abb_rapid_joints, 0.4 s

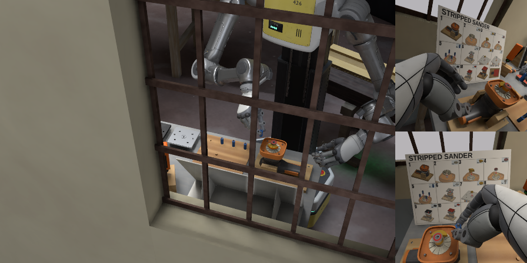R joints 36 12 -56 117 7 -82 92, 545 132 190, 3 59 -81, 100 -6 0, 0, tips 17 40 134, 18 63 135, 7 49 69, -11 46 61. L joints -7 31 19 122 77 -69 29, 494 345 147, 7 -82 -57, -100 -8 0, 27, tips 15 -29 134, 24 -72 136, 6 -72 135, -11 -73 131. Torso joints 812. Base. Camera 1701 728 1358, -59 -45 -67, -58 81 -4
T_ROB_R: MoveAbsJ [36.0,12.1,-55.6,117.2,6.8,-82.4,92.2], vmax, fine, tool0;
T_ROB_R: g_MoveTo 0.0;
T_ROB_R: Set_thumb [16.8,39.6,134.0];
T_ROB_R: Set_index [17.7,62.8,135.1];
T_ROB_R: Set_middle [7.3,48.5,68.5];
T_ROB_R: Set_ring [-10.6,45.8,60.7];
T_ROB_L: MoveAbsJ [-7.5,30.8,18.7,122.3,76.6,-69.5,28.5], vmax, fine, tool0;
T_ROB_L: g_MoveTo 26.6;
T_ROB_L: Set_thumb [15.1,-29.3,134.1];
T_ROB_L: Set_index [24.4,-72.0,135.7];
T_ROB_L: Set_middle [6.4,-72.1,135.1];
T_ROB_L: Set_ring [-11.2,-73.1,131.3];
Set_torso [811.8];
Set_base [0.0,0.0,0.0];

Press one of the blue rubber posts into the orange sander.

T_ROB_R: MoveAbsJ [43.3,5.3,-62.9,104.7,3.9,-79.5,102.0], vmax, fine, tool0;
T_ROB_R: Set_thumb [17.6,49.8,130.5];
T_ROB_R: Set_index [18.4,53.7,131.9];
T_ROB_R: Set_middle [7.2,48.0,68.7];
T_ROB_R: Set_ring [-10.6,45.0,61.3];
T_ROB_L: MoveAbsJ [-7.5,30.8,18.7,122.4,76.6,-69.5,28.6], vmax, fine, tool0;
T_ROB_L: g_MoveTo 26.8;
T_ROB_L: Set_thumb [15.0,-29.3,134.0];
T_ROB_L: Set_index [24.4,-72.5,135.3];
T_ROB_L: Set_middle [6.4,-72.4,134.9];
